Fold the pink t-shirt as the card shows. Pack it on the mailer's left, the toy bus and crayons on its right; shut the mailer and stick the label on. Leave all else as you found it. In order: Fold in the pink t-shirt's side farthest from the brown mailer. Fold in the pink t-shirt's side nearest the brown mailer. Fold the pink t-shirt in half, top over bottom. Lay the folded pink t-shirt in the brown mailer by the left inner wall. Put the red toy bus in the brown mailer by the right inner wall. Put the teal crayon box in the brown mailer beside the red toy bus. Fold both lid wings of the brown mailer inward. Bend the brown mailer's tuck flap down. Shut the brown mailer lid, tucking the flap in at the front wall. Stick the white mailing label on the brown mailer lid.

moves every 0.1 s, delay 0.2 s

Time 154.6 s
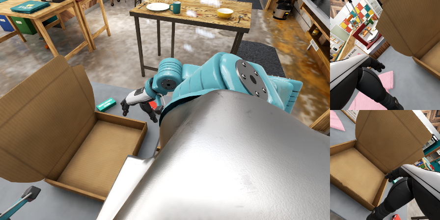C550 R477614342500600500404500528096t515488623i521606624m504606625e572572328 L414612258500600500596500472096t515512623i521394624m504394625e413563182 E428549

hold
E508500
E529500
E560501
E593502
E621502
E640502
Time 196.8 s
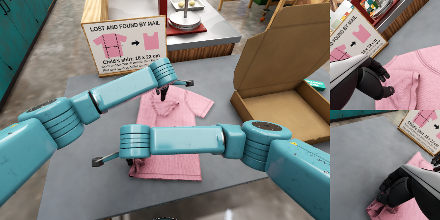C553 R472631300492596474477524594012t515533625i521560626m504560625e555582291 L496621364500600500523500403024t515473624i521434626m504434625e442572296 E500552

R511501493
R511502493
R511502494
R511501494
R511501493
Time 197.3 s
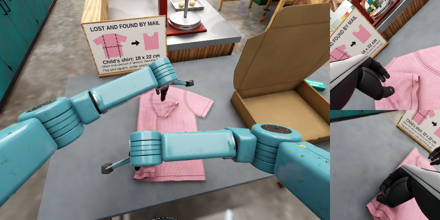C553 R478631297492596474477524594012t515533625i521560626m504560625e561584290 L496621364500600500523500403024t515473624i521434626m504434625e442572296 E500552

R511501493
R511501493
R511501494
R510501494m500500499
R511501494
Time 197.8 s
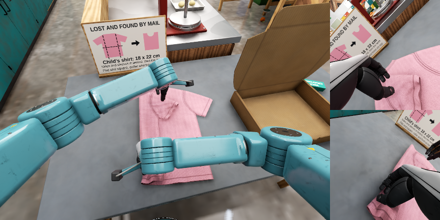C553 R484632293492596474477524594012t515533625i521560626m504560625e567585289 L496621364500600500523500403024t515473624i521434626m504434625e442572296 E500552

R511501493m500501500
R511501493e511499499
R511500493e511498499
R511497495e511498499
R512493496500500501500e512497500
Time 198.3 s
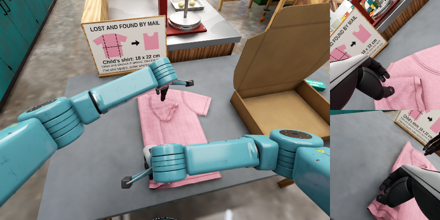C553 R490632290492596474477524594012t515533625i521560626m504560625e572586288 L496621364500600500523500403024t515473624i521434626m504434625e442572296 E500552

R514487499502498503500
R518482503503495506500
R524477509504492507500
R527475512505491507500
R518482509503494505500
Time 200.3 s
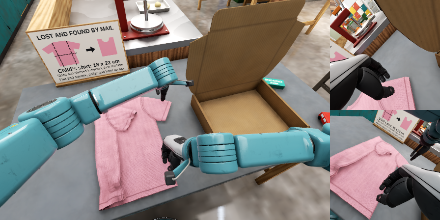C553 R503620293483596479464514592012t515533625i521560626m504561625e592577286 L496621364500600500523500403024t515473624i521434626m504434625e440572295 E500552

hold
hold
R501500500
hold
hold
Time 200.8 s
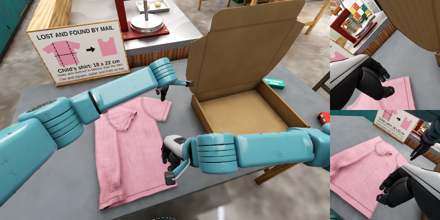C553 R504620293483596479464514592012t515533625i521560626m504561625e594577286 L496621364500600500523500403024t515473624i521434626m504434625e442572296 E500552

hold
R500500499501497500500t500496500i500504500m500504501 L500500500500502500500t500502500i500498500m500498500
R500500498501495500500t500493500i500508500m500507501 L500500500500505500500
R499500497502492500500m500506500 L500500500500508500500
R499500496503490500500 L500500500500510500500
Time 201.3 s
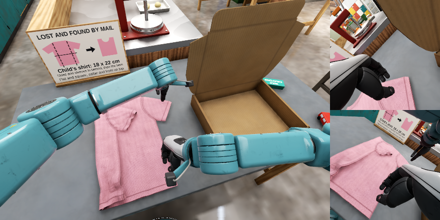C553 R504620292484596479461513591016t515531625i521562626m504563625e594577286 L496621364500600500521500402025t515473624i521433626m504433626e442572296 E500552

R499501495503488500500 L501501500500512500500
R500501495503486500500m500501500 L501501499500514500500
R500501495504486500500 L500501500500514500500
R499501495504486500500 L501501500500514500500
R499502495504486500500 L501501500500514500500
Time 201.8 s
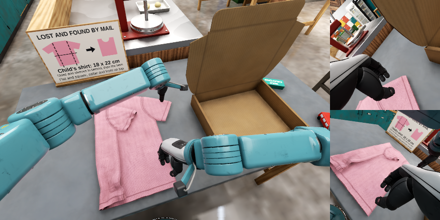C553 R504620290488598481443509582027t515526624i521568626m504568625e596575286 L496621363500600500500500400027t515474624i521432626m504432626e437572295 E500552

R500502495503486500500 L501501500500514500500
R500502496503486500500e505491502 L501501500500514500500
R500503496504486500500e504491503 L501501500500514500500
R499503496504486500500 L501501500500513500500
R499503496503486500500 L501502500500513500500
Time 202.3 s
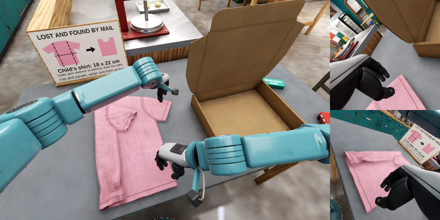C553 R504621288492599486424503565027t515526624i521568626m504568625e599572286 L497622363500600500474500403027t515474624i521432626m504432626e433572295 E500552

R500502496503486501500 L501502500500514499500
R500502496504486501500 L501502500500514499500
R500502497504486500500 L502501500500514500500
R500503497503486499500 L502501501500514500500
R500502497503486499500 L502502501500514500500e500494503
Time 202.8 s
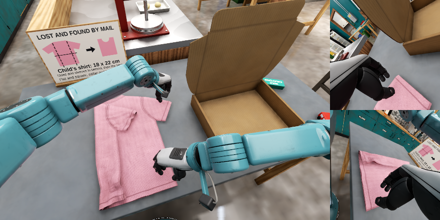C553 R503622286495599492410499543027t515526624i521568626m504568625e601569288 L498623363500600500451500413027t515474624i521432626m504432626e430571295 E500552

R499502496502486499500 L502503500500514500500
R499503496502486499500 L502503500500513500500
R500504497503486499500 L503504500500513500500
R500504498503485499500 L503505501500514500500
R500505497503486499500 L502506500500514500500
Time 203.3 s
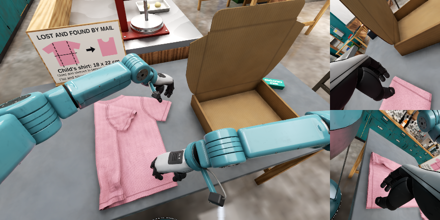C553 R503624284498600496402499518027t515526624i521568626m504568625e599564291 L499624364500600500431500428027t515474624i521432626m504432626e430569296 E500552

R500507498502487500500e493489508 L501507500500513500500
R500508499502489500500e493491507 L500509500500511500500
R500512500501491499500e494497505 L500512500500508500500
R500515500500493500500e494502503 L500514500500506500500
R500511500 L500510500
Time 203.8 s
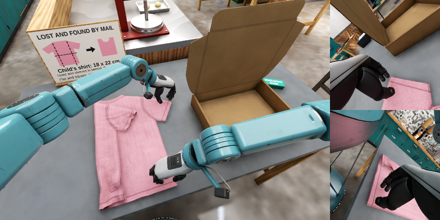C553 R503628284500600500400500495027t515526624i521568626m504568625e597559294 L500628364500600500416500446027t515474624i521432626m504432626e435569297 E500552

R500503500500499500500
L500500500
hold
hold
R500502500 L500501500
R500503500 L500503500
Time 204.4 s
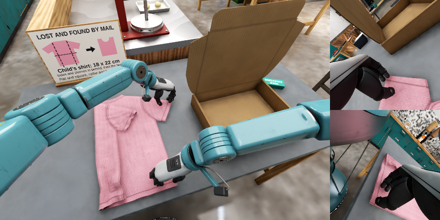C553 R503631284500600500401500490027t515526624i521568626m504568625e595559295 L500631364500600500414500449027t515474624i521432626m504432626e437570296 E500552

R500503500 L500504500
R500503500 L500503500
R500503500 L500503500
R500503500 L500504500
R500503500 L500504500
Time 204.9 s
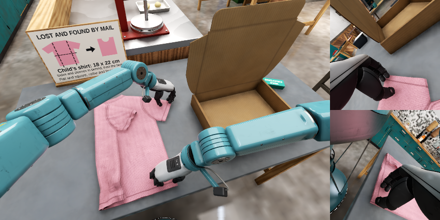C553 R503632284500600500400500490027t515526624i521568626m504568625e595560295 L500632364500600500414500449027t515474624i521432626m504432626e437571296 E500552

R500503500 L500503500
R500503500 L500503500
R500503500 L500503500
R500503500 L500504500
R500503500
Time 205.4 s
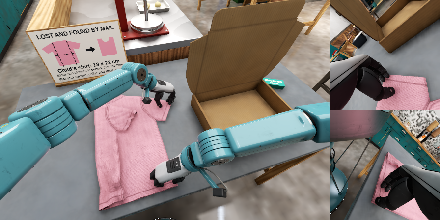C553 R503634283500600500400500490027t515526624i521568626m504568625e595561295 L500634364500600500414500449027t515474624i521432626m504432626e438571296 E500552

Li500499500
R501503501
Ri500501500
Lt501499501i500499500
hold
Rt500499500 Lt501499500
Rt500501500i501500500 Lt501497500m500501500
R500503500t500505500i500495500m500496500 L499504499t500493500i500504500m500505500
R499503500 L498504499t500494500
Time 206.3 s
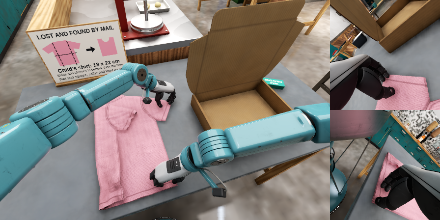C553 R503634284499600500400499490027t515526624i521568625m504568625e595561295 L500634364500600500414500449027t515474625i521432625m504432625e439572296 E500552

R498503499t500505500i500495500m500495500 Lt500493500i500505500m500505500
R498503499t500505500i500495500m500495500 L497504499t500493499i500505500m500505500
R498503499t500505500i500495500m500496500 L497504499t500493499i500505500m500505500
R498503499t500505500i500495500m500496500 L497504499t500493499i500505500m500506500
R497503499t500505500i500495500m500496500 Li500505500m500506500
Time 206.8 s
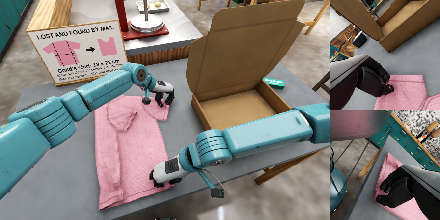C553 R502634283499600500400499490014t515532625i521561625m504561625e594562295 L499634364500600500414500449013t515467625i521438625m504439626e438572296 E500552

R497503499t500505500i500495500m500496500 L497504499t500496500i500505500m500506500
R498503499t500506500i500495500m500496500 L496504499t500496500i500505500m500506500
R498503498t500506500i500495500m500496501 L496504499t500496500i500506500m500506500
Rt501506500i500495500m500496501 Lt500495500i500506500m500506500
R499504499t501504499i500494499m500495500 Lt500494500i500507499
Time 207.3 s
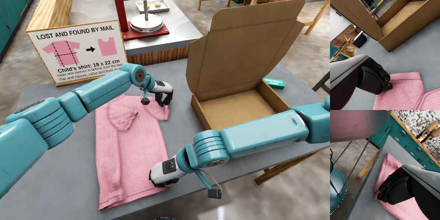C553 R500634283500600500400500490002t514538625i521554626m504555625e592563295 L498634363501600501414501449000t515461625i521445626m504448626e436572296 E500552

Rt501503498i500494498m500494499 L497505499t500493499i500503499m500503499
R500503499t501505498i500496499 Lt501487495i499511496m500505497
Rt503522492i498488495m501494496 Lt503472487i497521491m501510494
Rt505537484i497479490m501491494 L498504500t505459477i496530485m502513492
Rt507546475i497473484m501487491 Lt506457475i495530483m502511493
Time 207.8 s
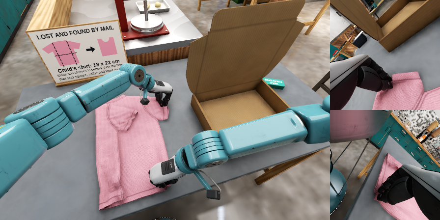C553 R500634283500600500400500490000t514536625i521550626m504550626e592563295 L498634363501600501414501449000t515460625i522447626m504454625e436572295 E500552

Ri497472484m501486492 Li495530484
Lt507464478
Ri497476486
Lt506468480
hold
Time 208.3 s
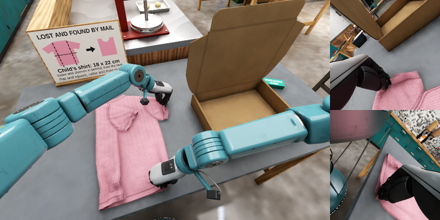C553 R500634282500600500400500490000t512540625i521544623m502552626e592563295 L498634363500600500414501449000t514450622i522453625m504456623e436572295 E500552

hold
R500499501500500499500 L498498499
R500497502499500498500 L497493499
R499494501499500497500 L496488499
R499493500499500496500i497478487 L495485499500500499500
R498493500500500496500 L494484499500500498500
R498494500500500496500 L494485498500500498500
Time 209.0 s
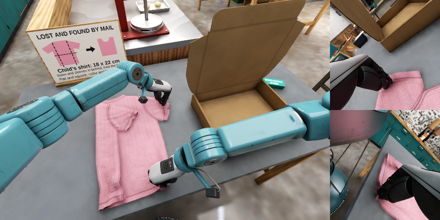C553 R500632282503600499401503490000t512541625i521545624m502552626e591562296 L496631363500600500414500449000t514450622i522453625m504456623e433571295 E500552

R497495499499500496500t509543477 L494485498501500498500
R497495500499501496500 L493485498501500497500t501507503i499497501m500494502
R497496500500501496500m503484491 L492486498501500497500
R497497499500500496500i497479487 L491487497500500497500
R497498499500500497500t509533480 L492489497500500498500t501503501i499503499
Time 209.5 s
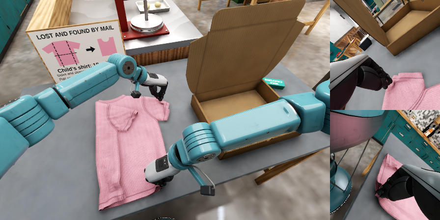C553 R499629282510599499401510491000t511548623i521543623m502553626e586559299 L493623362505600502414505449000t514451623i522449626m504455623e426570295 E500552

R497499499500500498500 L494491498500501498500t501503500
Rm501484491 L496495499t500504500i500504499
Rt503493502i500508502m500498499 Lt500504500i500503499m499496502
L500500500t499505500i500502499
Rt504505498i500499499m501494497 Lt499506501i500501500
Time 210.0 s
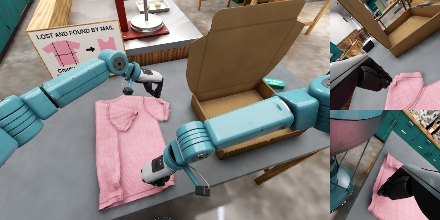C553 R498628282514599499401514491000t512550622i521543623m504552626e583558300 L490618360508600502414508450000t514451622i522448626m504454623e420569293 E500552

Rt506519491i499489495m501489494 Lt499505500m499495503
Rt505517491i500491496m500490494 Lt499504500i501499500
Rt504507496i501497499m500493496 Lm498495503
Rt502500499i501502501m500496498 Lt498504500
Rt500495501i499507503m501498499 Lm498494503
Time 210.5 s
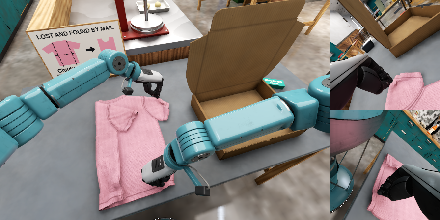C553 R498628282514599499401514491000t513551621i523543622m503553626e583558300 L490618361508600502414508450000t514453621i523450626m504455623e420569293 E500552

Ri500505502 Li501497501
Ri501504502m500498500 Lt498504500m498493503
R501500501t500490502i502508503m500504501 L502502500500500501500t498511501i502491502m498489504
R502500502500500501500t500478503i503520504m499513501 L504504499t498522502i502481503m498481503
R503500503500500502500t500470502i503526503m500520500 L506505499500500502500t500526502i502475502m500476502
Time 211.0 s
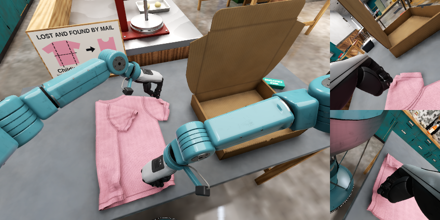C553 R498628282514599499401514491000t512549621i523547624m503553627e583558300 L490618361508600502414508450000t513456620i524449626m502450625e420569293 E500552

R503500503500500503500i501517500m501518500 L508507498499500502500t501520501i500479501m501481500
R503500503500500504500t501487500i500513498m501511499 L508507498499499503500t501511501i498485499m502490498
R503500502501500504500t501495500i498507498 L506508499499499503500t501503501i498490498m502497498
R503500502501500504500i497504499 L505508499500500502500t501500501i498494498
R503500502500500503500t501500500m501500499 L504509499500500502500i499500498
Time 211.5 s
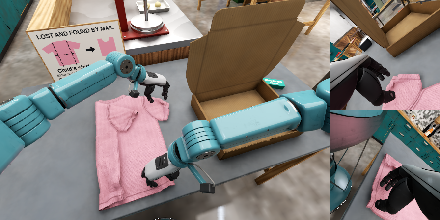C553 R499628284509600499401509491039t513519624i525572627m503574626e586558299 L493621360504600501414504449043t513483623i524425629m502425626e424570294 E500552

R503500502500500503500 L503509499499500503500i499502498
R502500502500500503500 L502508500t501499501
R502501501500500504500t501501501 L501508500i499501499
R502501501500500503500t502501501i499500499 L500510500500500501500m501500500
R502502500501499502500 L500510500t501499500m501501500
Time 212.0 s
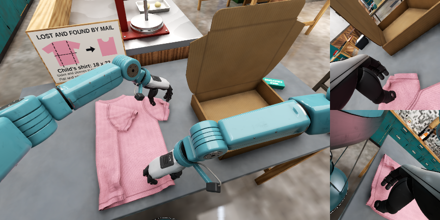C553 R500628285503600499400503491041t514518624i522575626m504575625e590558297 L495626360500600500414500449043t514483624i522424626m503424626e427570295 E500552

R502504501 L500509500
R501506500500500501500 L500508500i500501500
R500506500 L500506500
R500504500
L500501500
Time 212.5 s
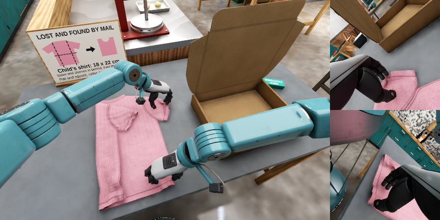C553 R501630285500600500400500490040t515519625i521575625m504575625e593560296 L495630360499600500414499449041t515481624i521425626m504425626e429572294 E500552

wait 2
R500501500 L500501500
R500502500 L500503500
R500503500 L500504500
R500503500 L500504500
R500503500 L500503500
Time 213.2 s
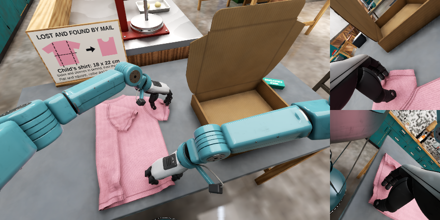C553 R501631285500600500400500490040t515519625i521575625m504575625e593561296 L495632360499600500414499449041t515481624i521425626m504425626e430573294 E500552

R500503500 L500504500
R500504500 L500504500
R500504500 L500504500
R500504500 L500504500
R500503500 L500504500
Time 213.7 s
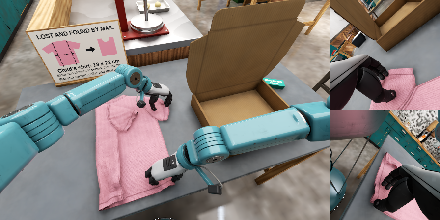C553 R501633285500600500401500490040t515519625i521575625m504575625e593562295 L495634360499600500414499449041t515481624i521425626m504425626e430574294 E500552

R500504500 L500504500m500499500
Li500499500
L499505500
Ri500501501
L499504499m500498500
Rm500501501 Li499498500
R501504501
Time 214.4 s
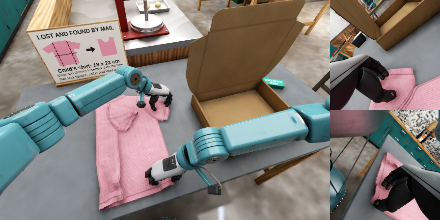C553 R501634285499600500401499490039t515519625i521574625m504574625e592563295 L495634360500600500414500449040t515482624i521426625m504426625e431574294 E500552

Lt501499500
Rt499500500
R501503500t500506500i500495500m500496501 L499504500t500495500i500503500m500504500
R500503500m500496500 L498504500
R499504500i500494500m500495500 L497505499i500504500m500504500
R498504500t500505500i500494500m500495500 L496505499t500496500i500504500m500504500
R499503499t500505500i500494500m500495500 L496504499t500496500m500504500
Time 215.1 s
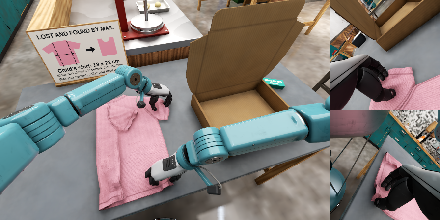C553 R500634285499600500401499490031t515524625i521570626m504571625e592563295 L495634360500600500414500449035t515478624i521427625m504428625e431574294 E500552

R499503499t500505500i500494500m500495500 L496505499t500496500i500504500m500504500
R499504499t500505500i500494500m500495500 L496505499t500496500m500504500
R498504499t500505500i500494500m500495500 L496505498t500496500i500504500m500504500
Rt500505500i500494500m500495500 L495505498t500496500m500504500
R499504499t500505500i500494500m500495500 Lt499496500i500504500m500504500
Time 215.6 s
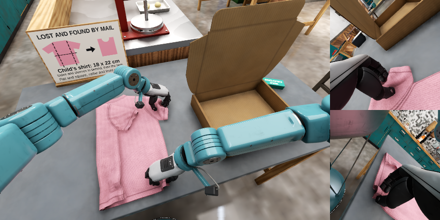C553 R499634284499600500400499490017t515530625i521562626m504563625e591563296 L494634359500600500414500449026t516474624i521431625m504434625e429574293 E500552

R499504499t500505499i500494499m500495500 L496505499t499496500m500504500
R499504499t500505499i500493499m500495500 L496505499t499496500i500504500m500504500
R499504499t500505500i500494500m500495500 L495505499t499496500i500504500m500504500
R499504499m500495500 L495505499t499496500m500504500
Rt500506500i500494499m500495500 L496505499t499496500i500504500m500504500
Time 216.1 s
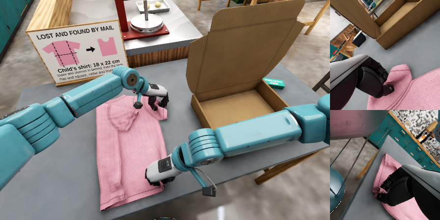C553 R497634284499600500401499490004t515536624i521554625m504556625e590564296 L493634359500600500414500449015t516468624i521436625m504440625e428574293 E500552

Rt500502499i500495498m500495500 Lt499496500m500504500
Ri500497499m500494500 Lt499495500i500504501m500504501
R501504500t501514496i499492497m500497498 Lt499495500i500504501m500504501
Rt503530489i498483493m501494496 Lt499495500i500505500m500505500
Rt505543479i497474487m501490493 L498505499t500494500i500507500m500506500
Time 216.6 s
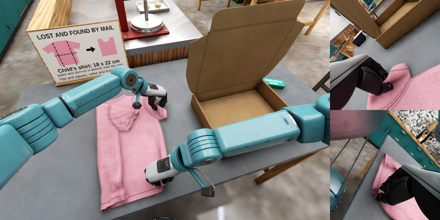C553 R497634284499600500401499490001t515534625i521551626m504550626e589564296 L492634359500600500414500449005t515463625i521441626m504445626e427574293 E500552

Rt506545475i496471484m501487492 Lt500492499i500507499m500506499
Lt500497499i500508499m500506499
Rt506545475 Lt500494498i500505498m500503498
Lt502479492i499514495m501508496
Lt504464483i498522489m501512493
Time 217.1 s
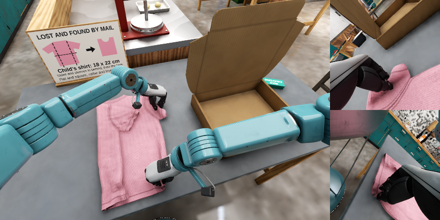C553 R497634284500600500400500490000t516536625i522550626m507551625e589564296 L492634359500600500414500449000t515463626i521446626m504450627e427574293 E500552

Lt506455475i497529484m502516491
hold
hold
hold
Lm502513492
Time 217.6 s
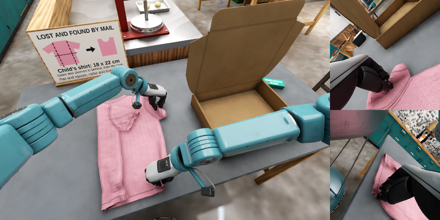C553 R497634284500600500400500490000t516536625i522550626m507551625e589564296 L492634359500600500414500449000t516461626i522447626m504452625e427574293 E500552

R500503499t505542477i496473485m498488493 L498504499t504458478i497527486m502512493
R500501499499500498500t504538481i496476487m498489494 L498501499500500499500t503462481i497524488m502510494
R500499499499500497500t503535484i497478489m498490495 L497496499t503465483i497522489m501510494
R499497499499500496500t503533485i497479490m498491495 L496491499500500498500t502467485i498521490m501509494
R498495499500500495500t503531487i497480491m499492496 L496487499500500497500t502469487i497520491m502509495
R498495499500500495500t503530488i498481491 L496487499500500497500t502470487i497519491m501509495
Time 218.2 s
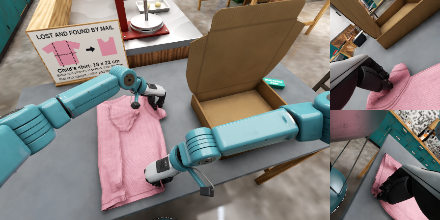C553 R497634283503600499401503490000t515537625i521551626m505551625e588564296 L491633358501600500414501449000t517461626i522447626m504452625e426574292 E500552

R497496499499500495500t503529489i498482492 L495488499501500496500t502471488i498519492m501508496
R498496500499500495500 L494488499501500496500t500472488i496518492
R497496500499501495500t503528489 L493488498501500496500
R497497500499501495500t503527489 L492488498501500496500t502473489
R497498499499500496500 L491489498501500496500
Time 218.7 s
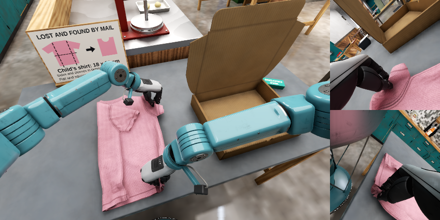C553 R496631283512599499401512490000t514537626i520552626m503551625e583561299 L489626358507600502414507449000t515460626i520446626m502453625e420574291 E500552

R498498499500500496500i499482492 L491491498501500497500
R498499499500500497500 L493494498500500497500m503507496
L496497499
Lm502507496
Rt502526489
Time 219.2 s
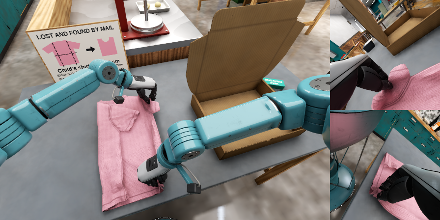C553 R495630283519598498402518491000t516538626i523551626m503551625e578559301 L485621357513599503415513449000t516460626i518446626m504452625e414574288 E500552

Rt502527489
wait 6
R500500500500500499500
R500500500500500498500 L497498499501501499500
R499499499500500497500 L492496498501501498500
R497499499500501496500 L487494496501501496500
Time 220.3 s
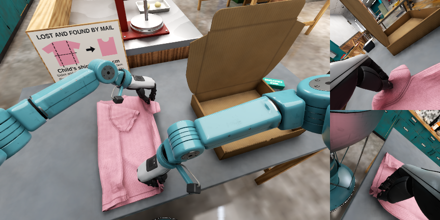C553 R495630283519598498402519491000t516538626i523551626m503551625e578559301 L485621357514599503415513449000t516461626i518446626m504452626e413574288 E500552

R497499499499501495500 L485493496502501495500
R497499499499500494500 L483494496502501494500
R497499499500500493500 L483495495501502494500
R496499499500501493500 L483497495502502494500
R496500499500501493500 L483499496502502494500
